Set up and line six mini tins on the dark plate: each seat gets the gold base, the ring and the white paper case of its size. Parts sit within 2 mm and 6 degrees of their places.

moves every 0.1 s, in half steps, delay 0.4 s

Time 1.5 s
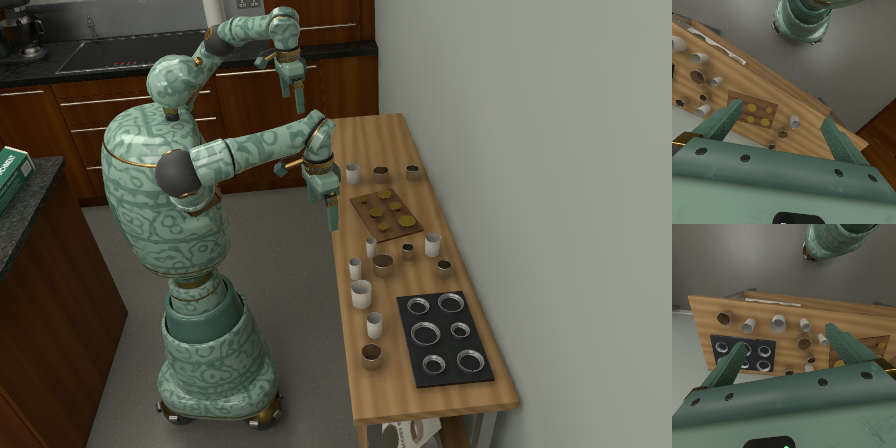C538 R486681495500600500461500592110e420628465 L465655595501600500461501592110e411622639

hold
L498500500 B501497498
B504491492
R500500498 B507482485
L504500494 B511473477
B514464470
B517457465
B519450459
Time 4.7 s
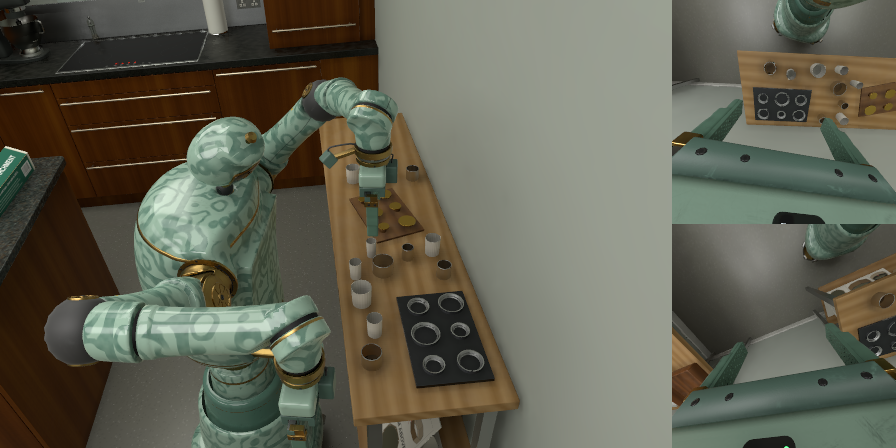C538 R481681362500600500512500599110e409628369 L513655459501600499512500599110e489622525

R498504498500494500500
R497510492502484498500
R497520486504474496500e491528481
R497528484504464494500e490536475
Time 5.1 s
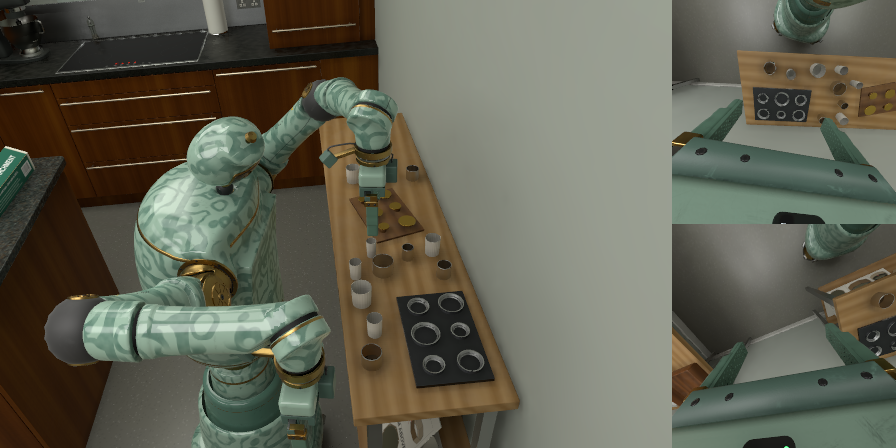C538 R481681362500600500512500599110e409628369 L513655460501600499512500599110e489622525

R499538484502452494500e490550467
R503546484503442492500e495562464
R509554489503432490500e501572462
R518560495501424490500e507580460
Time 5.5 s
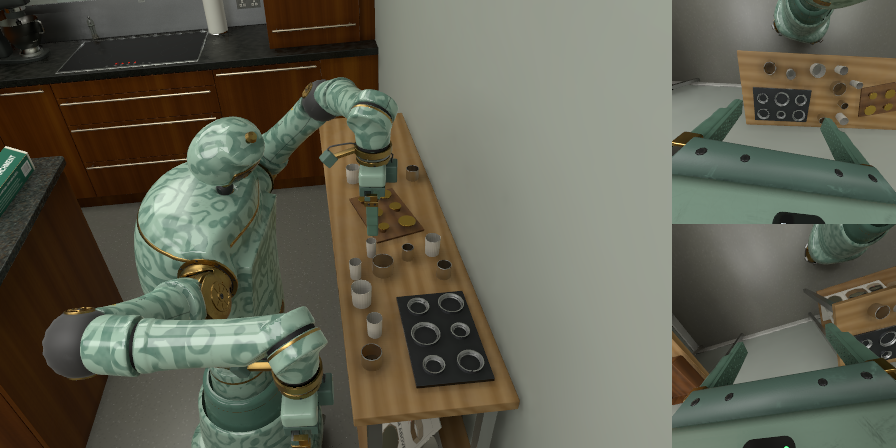C538 R481685360502600502497498600110e408632366 L513655460501600499512501599110e489622525

R530562504499414488500e519584463
R541562515497406484500e533590466
R552560526493400483500e542590471
R561554539489396481500e556582478
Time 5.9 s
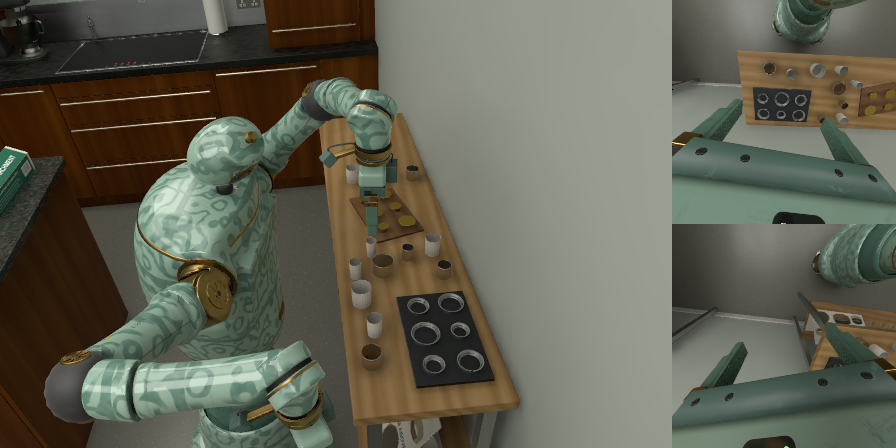C538 R482696357506600507451497587110e406645358 L513655460501600499512501599110e489622525

R570548551488392479500e565578483
R578536560482390477500e575572491
R581526568478392476500e584562500
R581512574476396476500e582546506
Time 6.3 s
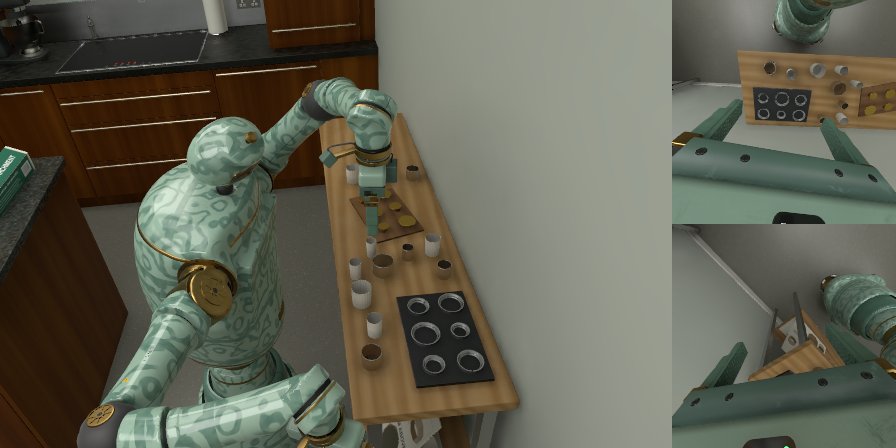C538 R492710361511599510405508532110e413665351 L513655460501600499512501599110e489622525

R575500576474400476500e579532512
R569492575472408476500e577524518
R561486573472418478500e571516519
R551484566471428480500e565508521
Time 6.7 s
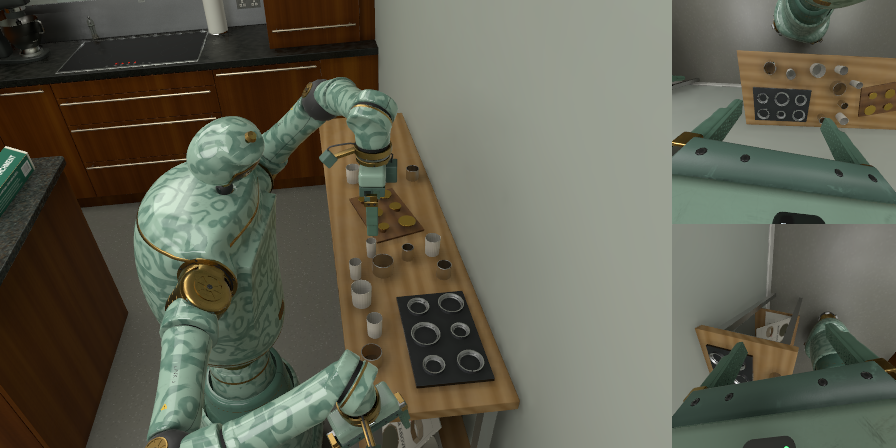C538 R510717375519598509416521450110e430681349 L513655460501600500512500599110e489622525

R544484557475438482500e555504520
R533484547479452486500e541500517
R522486534485466491500e529498512
R512490521490480493500
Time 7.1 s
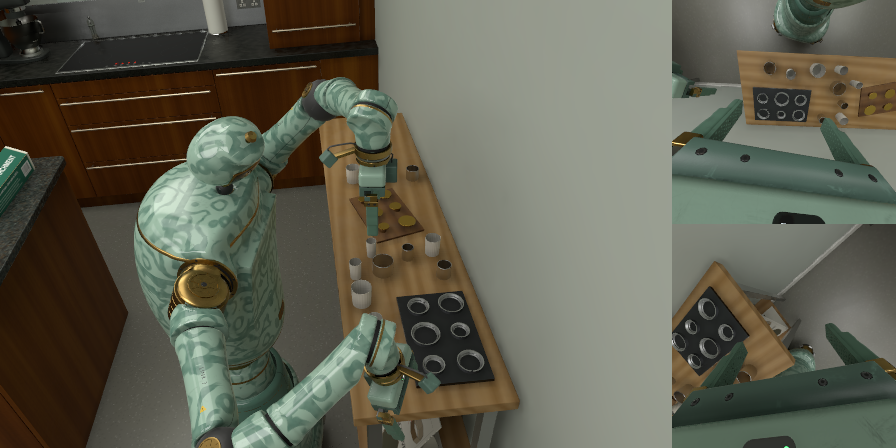C538 R525716391530595505471514405110e448687353 L513655460501600499512500599110e489622525

R505496510496492496500
hold
hold
hold
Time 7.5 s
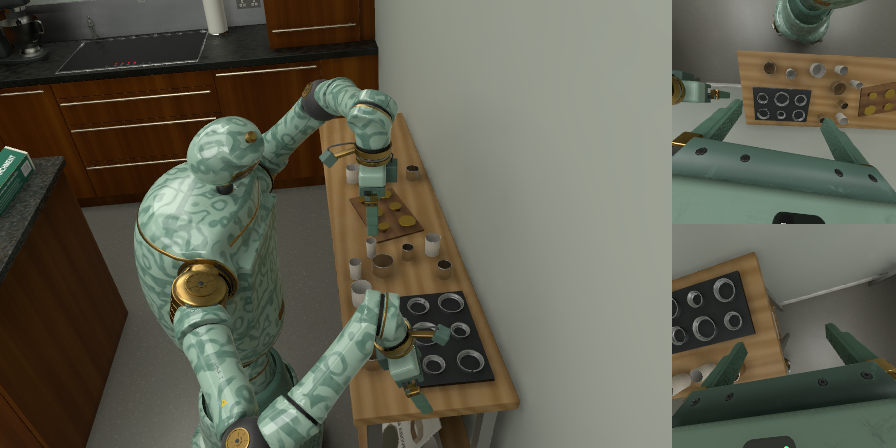C538 R532713400536593502504501400110e458687356 L513655460501600499512500599110e489622525

hold
L499506514500486502460
L500516532502474502460
L500528556502466504460
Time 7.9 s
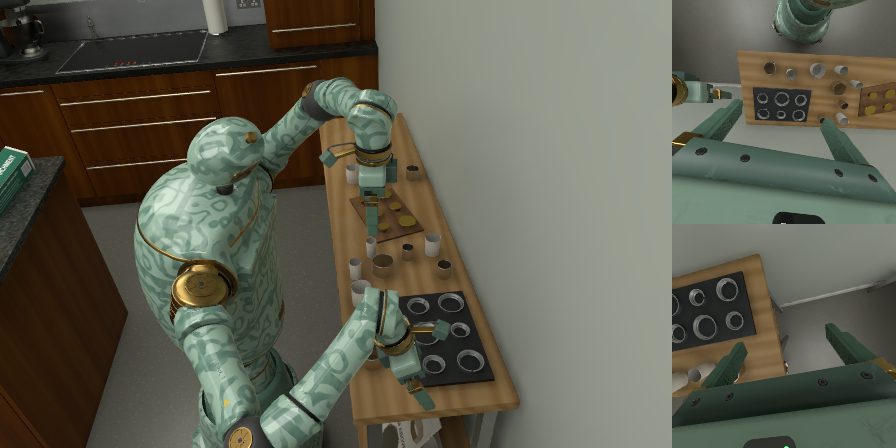C538 R532712401538593502506500400110e459687357 L513655460501600499512500599110e489622525

L498538576500462504472
L499546588500458504500
L499548592500454506500
L497546592500452506500
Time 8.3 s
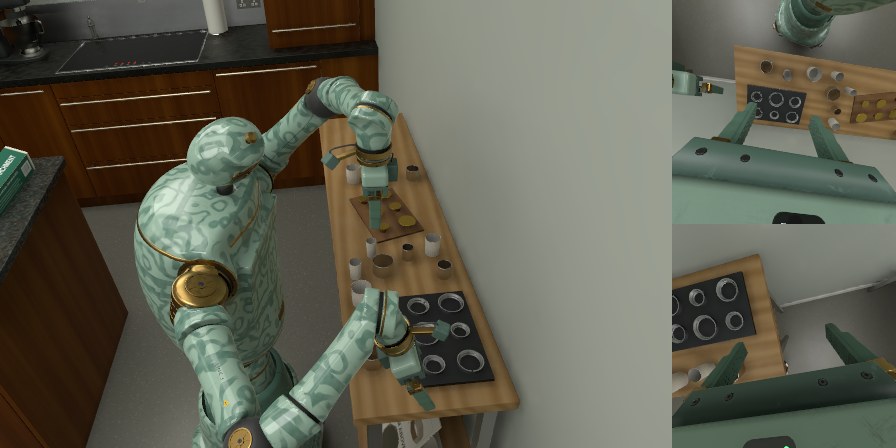C538 R532712401538593502506500400110e459687357 L513658464499600500499500600065e490622529

L499546592498450506500
L499548592498446506500
L499548592498442506500
L499546592498440506500
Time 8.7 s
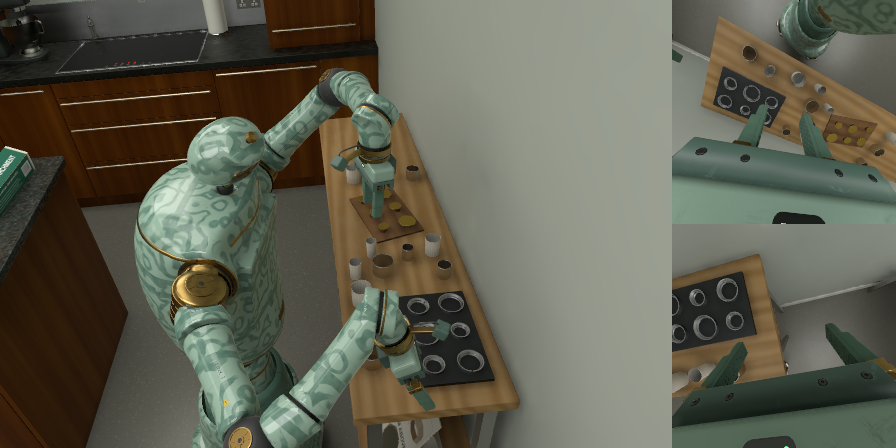C538 R532712401538593502506500400110e459687357 L513668483496600498466500594046e497626550

L499546592498440506500
L499548592496438506500
L497548590496436504500
L499548590496436504500
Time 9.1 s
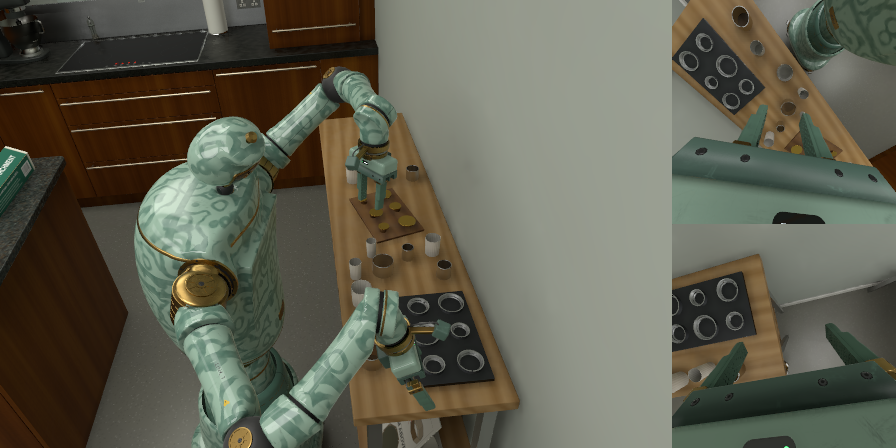C538 R532712401538593502506500400110e459687357 L513679503494600493430501572046e498634573

L499546590494436502500
L499546590494436502500
L499548590494436500500
L499548590496436500500
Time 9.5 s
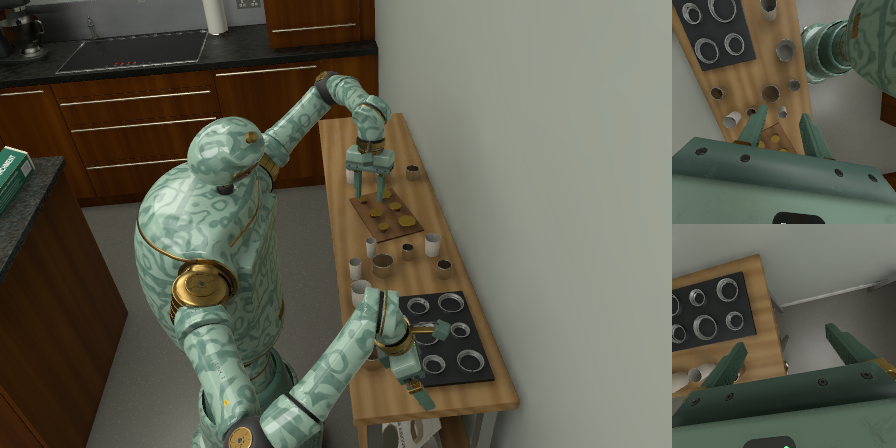C538 R532712401538593502506500400110e459687357 L514690524496599486405500531046e491646595

L499546590496436498500
L499546588496436498500
L499548588496438498500
L501548590496440496500
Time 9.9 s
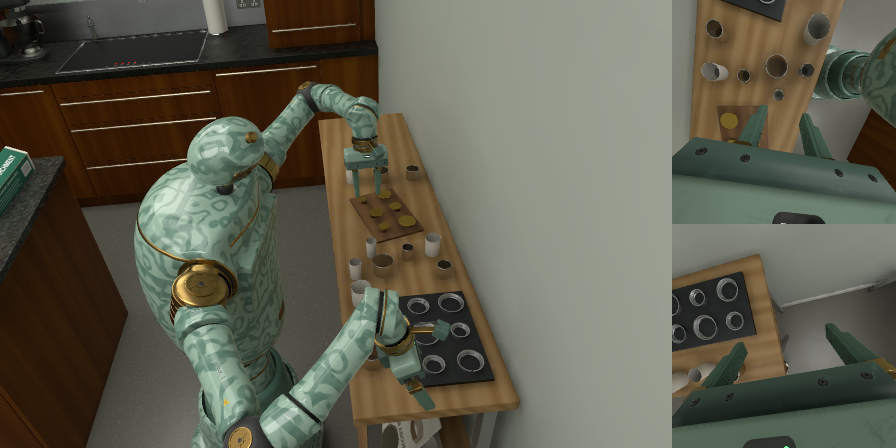C538 R532712401538593502506500400110e459687357 L514701544504598479402500482046e476660613

L501548592496440494500
L501546592498442494500e421556504
L501546590500446496500
L503548588500448496500
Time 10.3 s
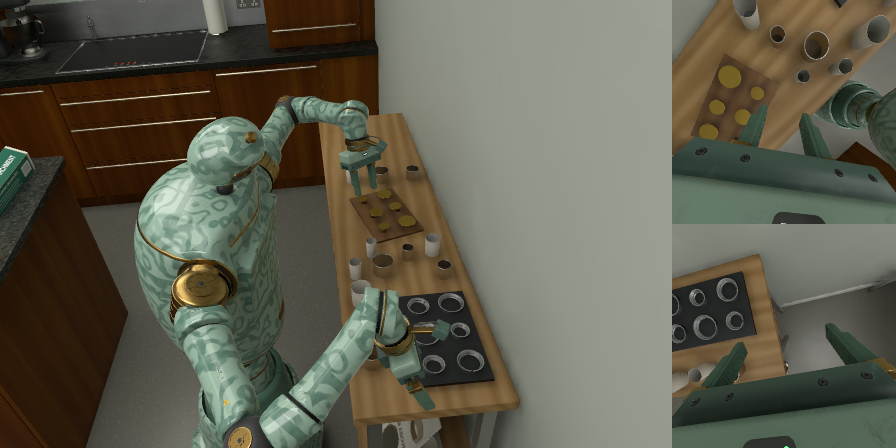C538 R532712401538593502506500400110e459687357 L514712564515597479421499438046e458674623

L503554590500450494500
L502556586500454494500e449532490
L500560580500456494500e455532489
L501562564502460494500e469526490
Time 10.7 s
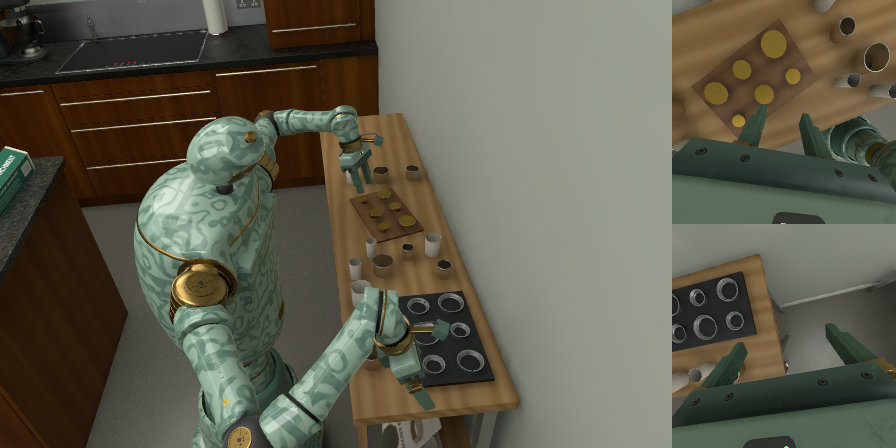C538 R532712401538593502506500400110e459687357 L514722584527595486454499411046e440686625

L503558544502464496500e480520493
L502542524502474498500e488510497
L501526510502484498500e496500500
L500512504500492498500e498498500
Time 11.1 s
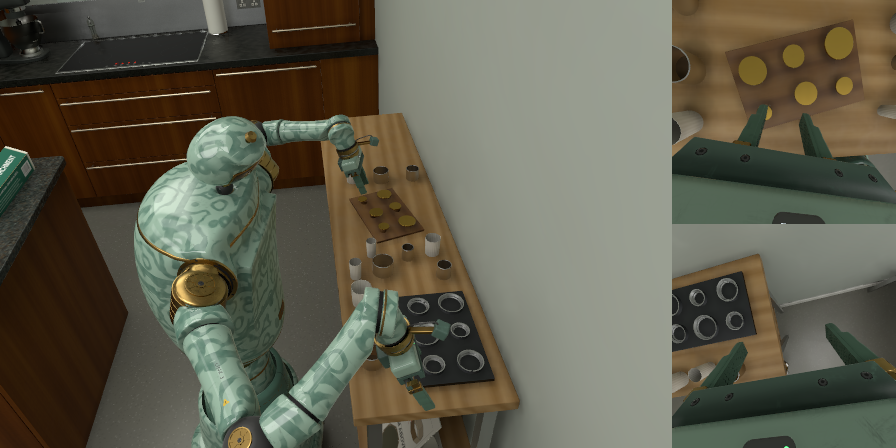C538 R532712401538593502506500400110e459687357 L514735601534594495488499401046e428693623

hold
L500500500
hold
L498500500
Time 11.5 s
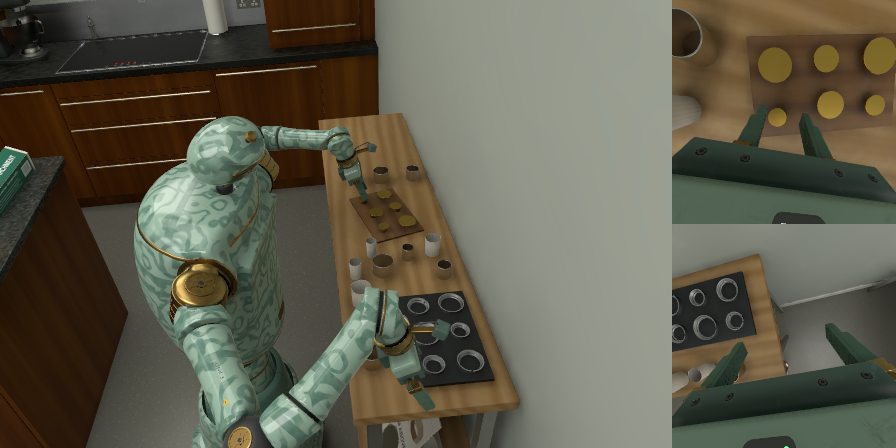C538 R532712401538593502506500400110e459687357 L515744606535593502505500400046e425696622

L496506506
L491516509
L491520507
L496520504
L498514502e502488502
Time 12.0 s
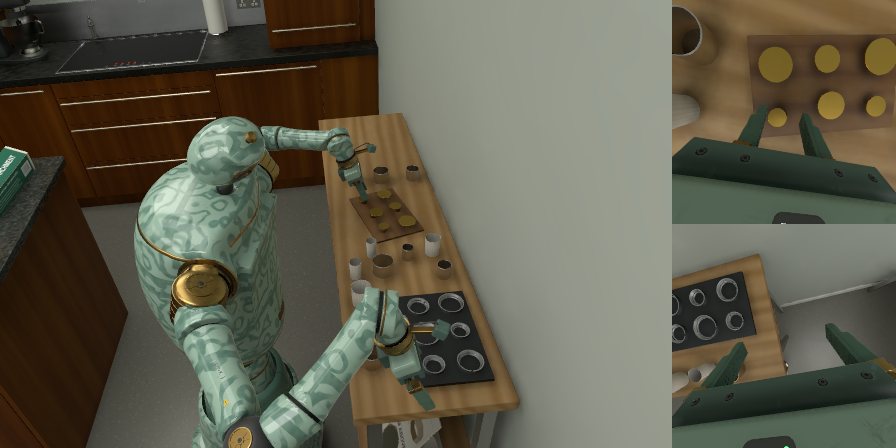C538 R532712401538593502506500400110e459687357 L514744606536593502505500400046e424696622

L500508500e502484504
hold
hold
hold
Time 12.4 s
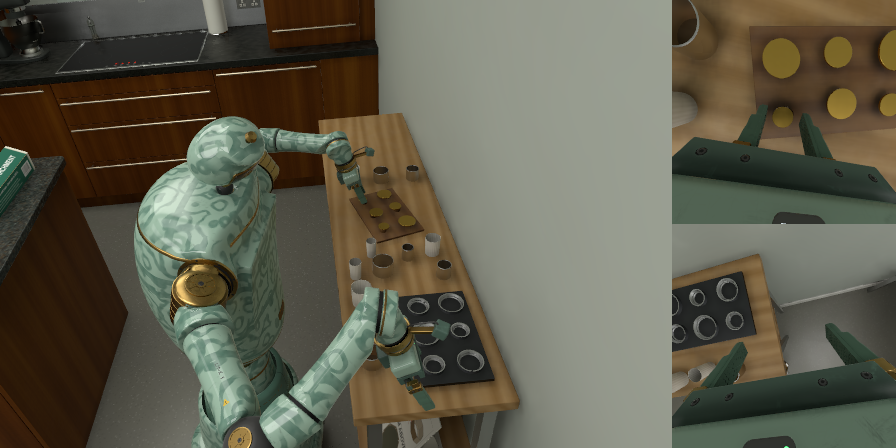C538 R532712401538593502506500400110e459687357 L513749607536593502505500400046e423697622

L500500500500498500460
L500500500500498500460
L498500500500500500460
hold
L500490500
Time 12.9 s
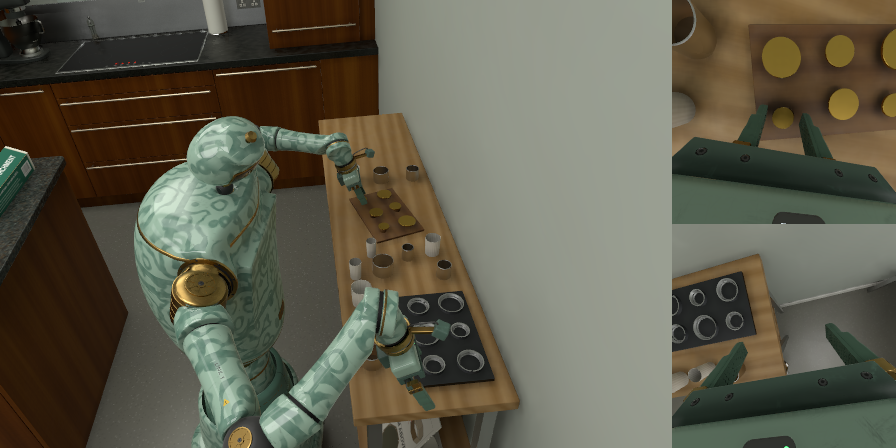C538 R532712401538593502506500400110e459687357 L513749607536593502506500400046e423695622

L500474498
L505460482502502500500
L515448455502504500500
L527452430500504500500
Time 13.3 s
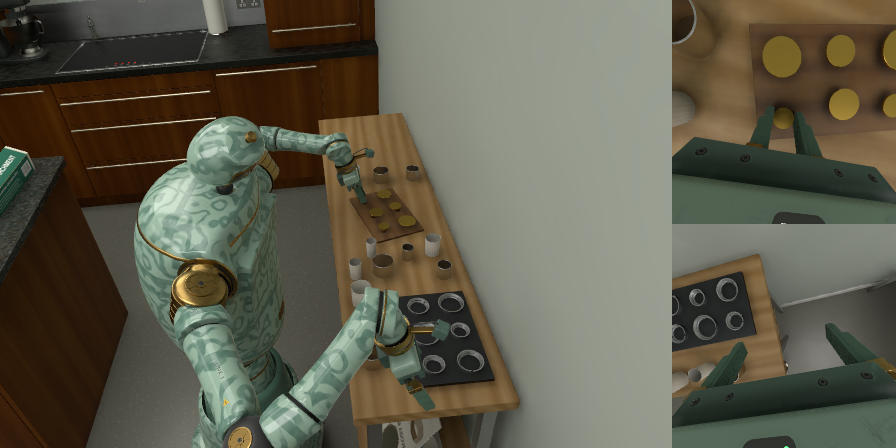C538 R532712401538593502506500400110e459687357 L513749607536593502506500400028e423695622

L533470412500504500500e573478511
L535486406500506500500
L535494404498506500500
L535498402498506500500
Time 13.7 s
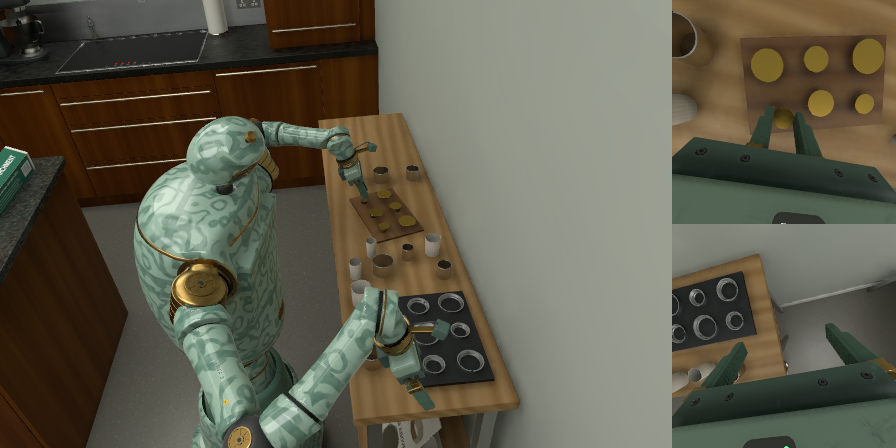C538 R532712401538593502506500400110e459687357 L516740601536593502504501400028e426692623

L535498400498506500500
L533500400498508500500
L533500400498508500500
L535500400500508500500
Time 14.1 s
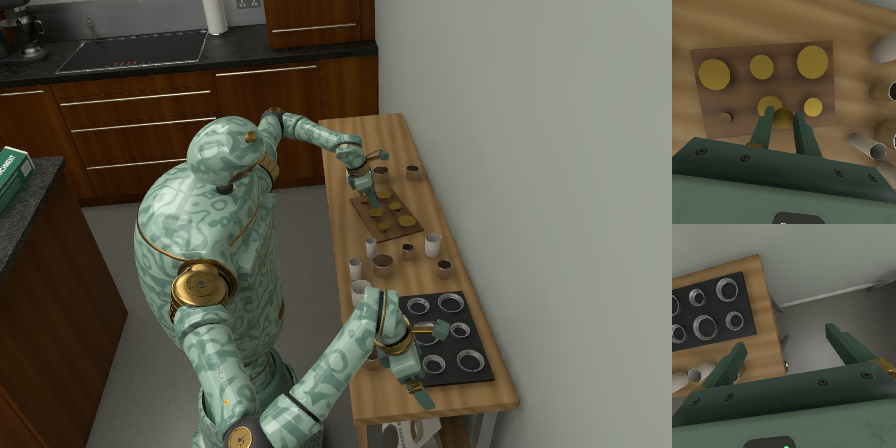C538 R532712401538593502506500400110e459687357 L524737580536593501501501400028e445684625

L537500400500508500500
L537500400498508500500
L535500400498508500500
L535498400498508498500
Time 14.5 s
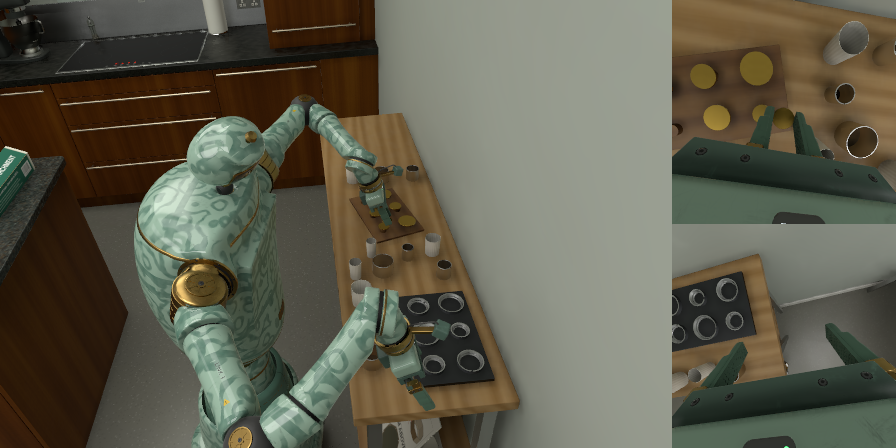C538 R532712401538593502506500400110e459687357 L531737558536593499495501400028e470672619

L537498400498508498500
L537500400498508500500
L537500400498508500500
L537498400498508498500
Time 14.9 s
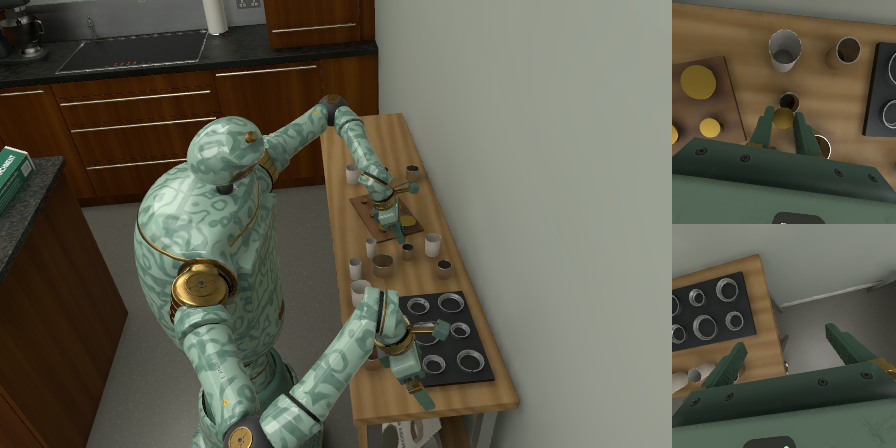C538 R532712401538593502506500400110e459687357 L539737536535594497490501401028e492666604

L537498400498508498500e543500409
L537500400500508500500
L537500400500508500500
L537498400498508498500
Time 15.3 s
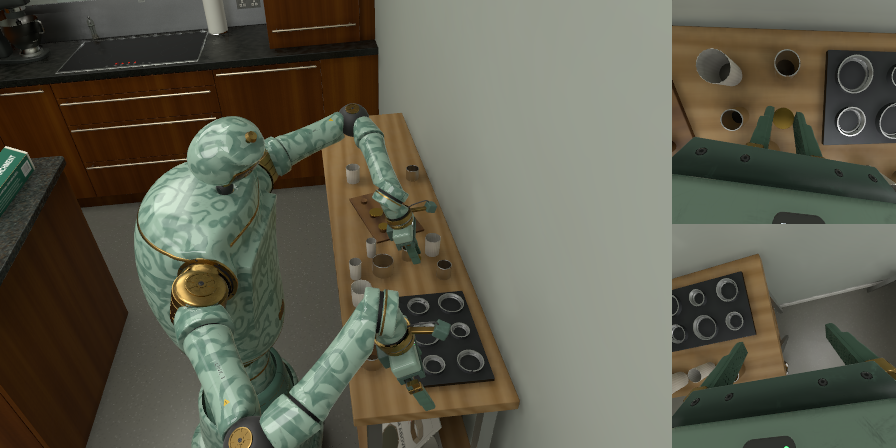C538 R532712401538593502506500400110e459687357 L547737514535594495484500401028e506666586

L539498401498506498500
L537502400498506498500
L537506400498506498500
L535514412498506498500
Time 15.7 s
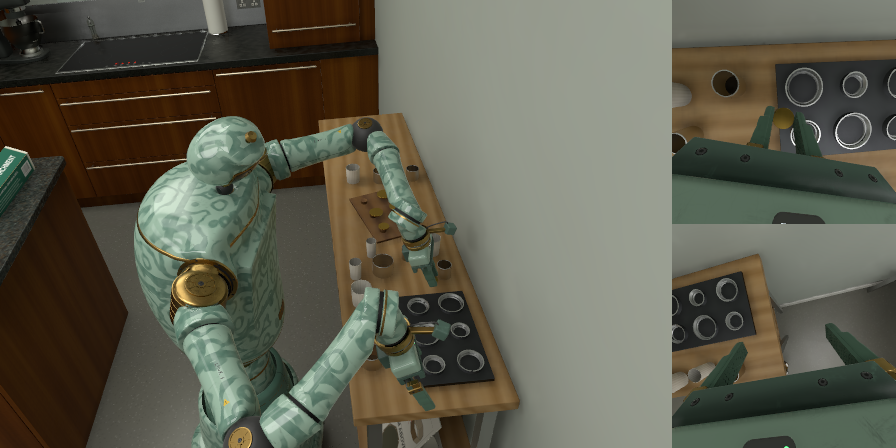C538 R532712401538593502506500400110e459687357 L555737492534594493478501402028e514667565

L530522426
L520526449498504498500
L512526475
L506518494
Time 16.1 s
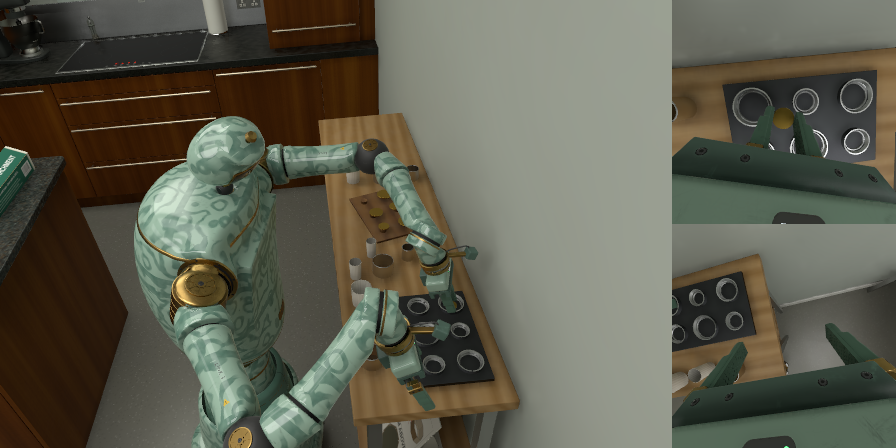C538 R532712401538593502506500400110e459687357 L563738470534594491474501403028e517671542

L502508500
hold
hold
L500504506
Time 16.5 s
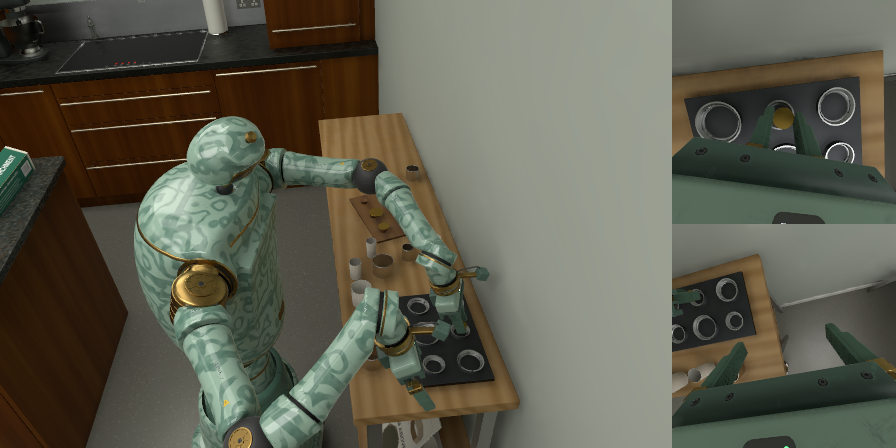C538 R532712401538593502506500400110e459687357 L566744460534594490472500404028e515677529

L499510510
L499512508
L500510504
L500508500
L500504500
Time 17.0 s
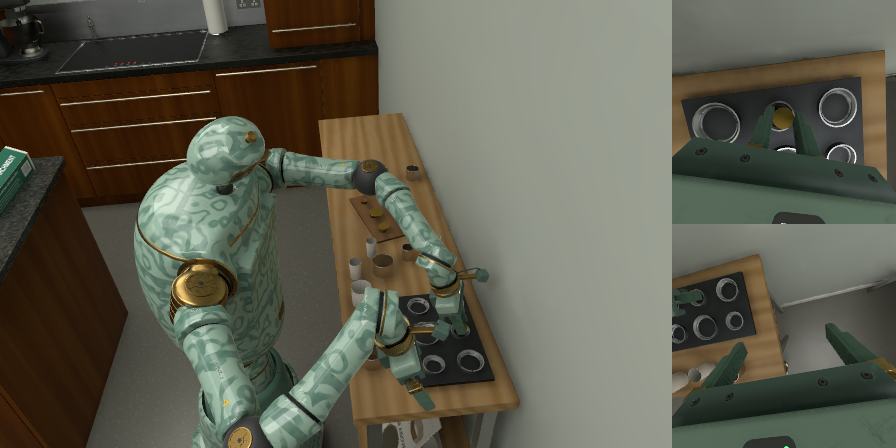C538 R532712401538593502506500400110e459687357 L567745461534593490472500404028e515678529

hold
hold
hold
hold
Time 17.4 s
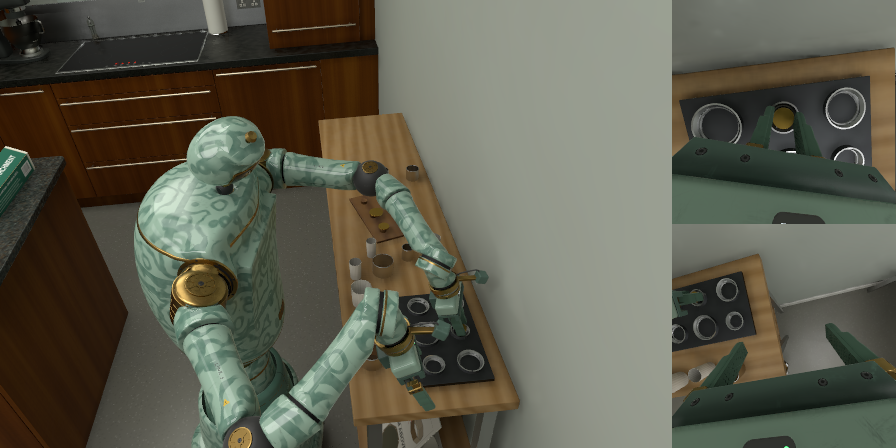C538 R532712401538593502506500400110e459687357 L567748462534593490472500404028e515680530

L498498500
hold
hold
L498498502500500500523
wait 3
L500496500
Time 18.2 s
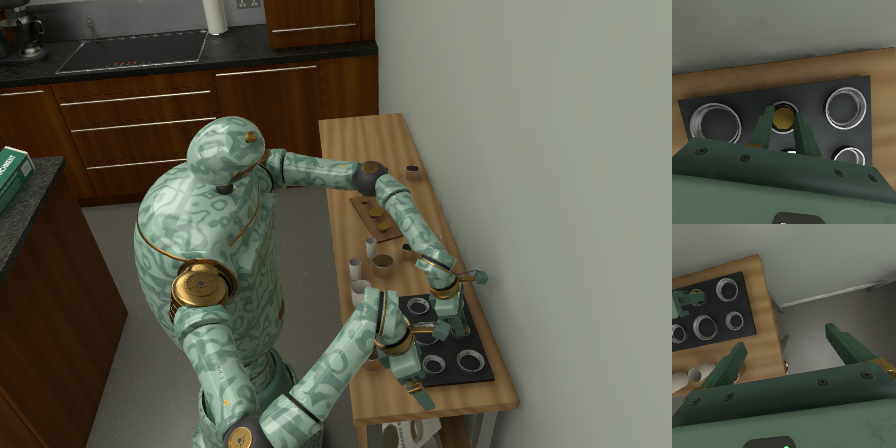C538 R532712401538593502506500400110e459687357 L567748462534593490472500404031e515680530

L500484502
L495468510
L487458539
L477456568
L471466590
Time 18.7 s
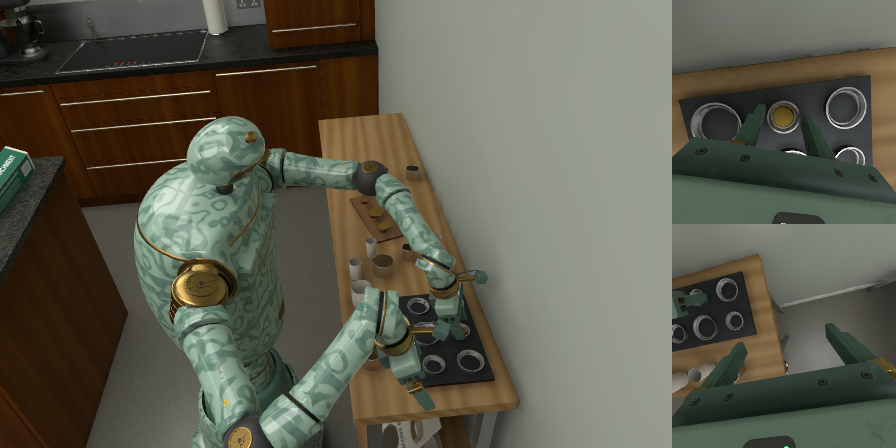C538 R532712401538593502506500400110e459687357 L567748462534593490472500404051e515679530

L467482598
L467494600
L466498602
L464500604
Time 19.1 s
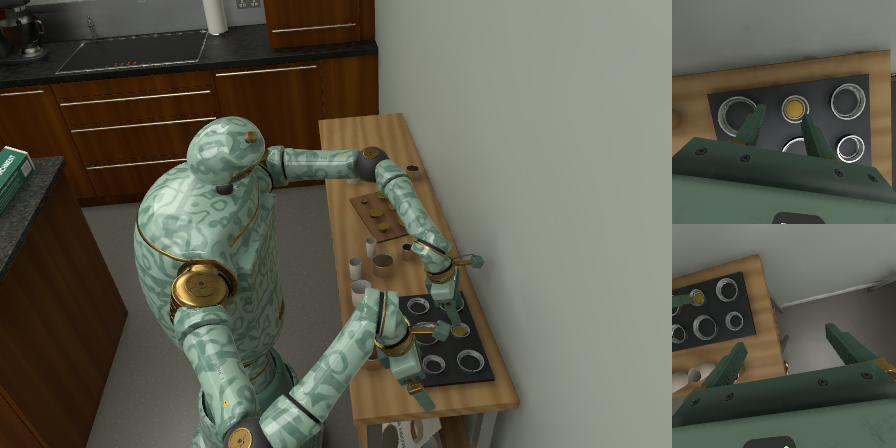C538 R532713400538593502506500400110e459687357 L564739470535593490472500404051e517672540

L464500604
L466500604
L466502602e455490591
L466502602
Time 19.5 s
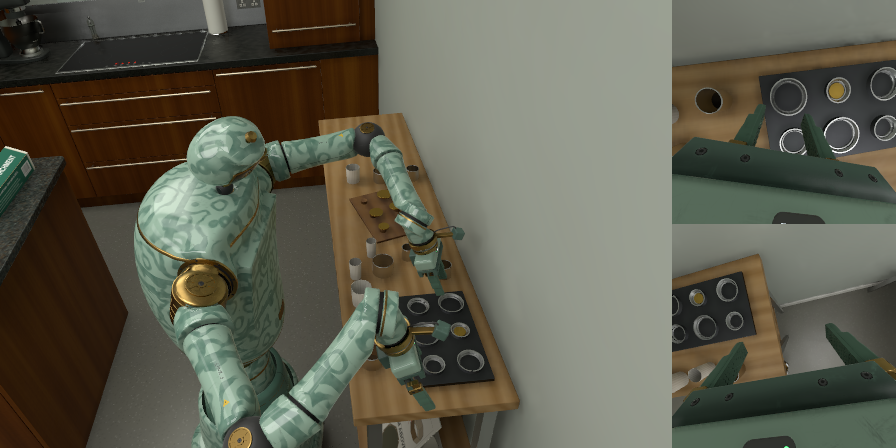C538 R532713401538593502506500400110e459687357 L557737491535593490472500404051e515668563

L467502600
L469504588
L475506572500500502500
L482510549
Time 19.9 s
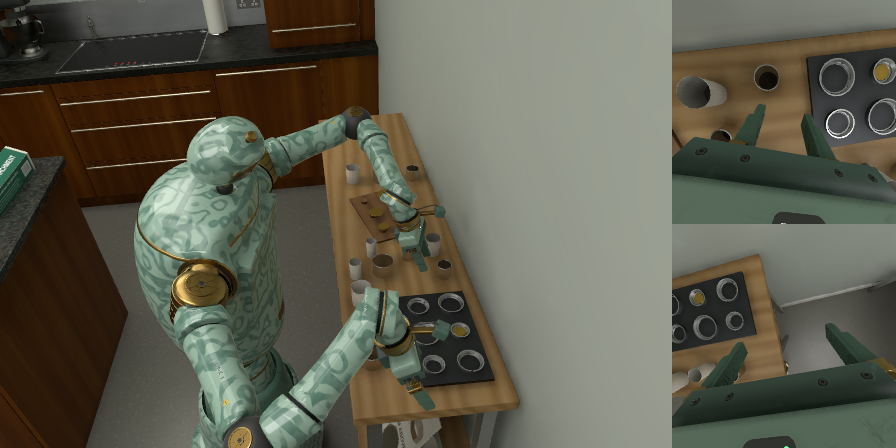C538 R532712401538593502506500400110e459687357 L550737514535593490472500404051e507666585

L490512527
hold
hold
hold
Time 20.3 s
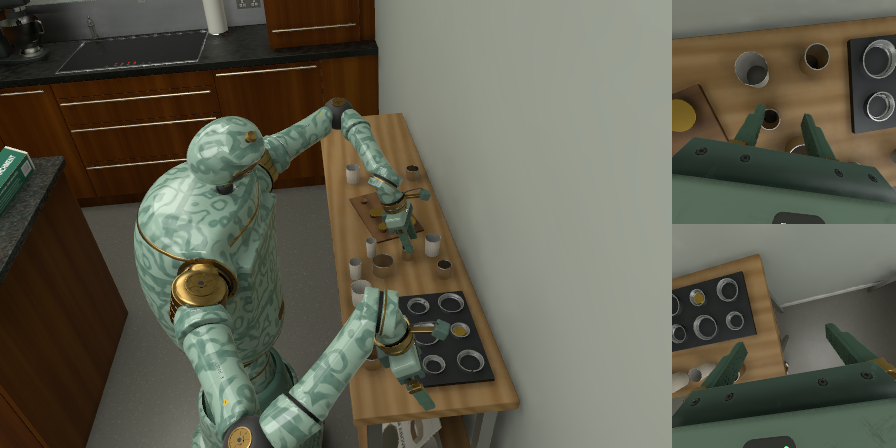C538 R532712401538593502506500400110e459687357 L544737533535593489472500404051e494668601

L498514502
L498528502
L498534500
L498532500
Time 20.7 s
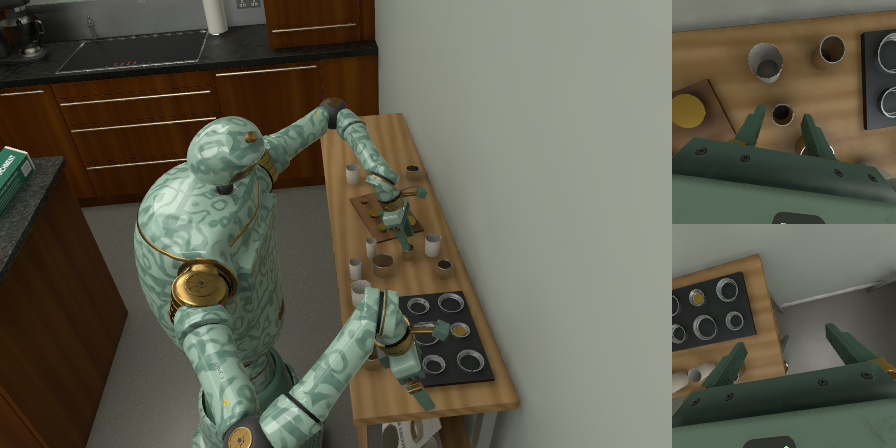C538 R532712401538593502506500400110e459687357 L543739536534593490472500404051e492669604

L498524500
L500514500
L498508502
L498502502
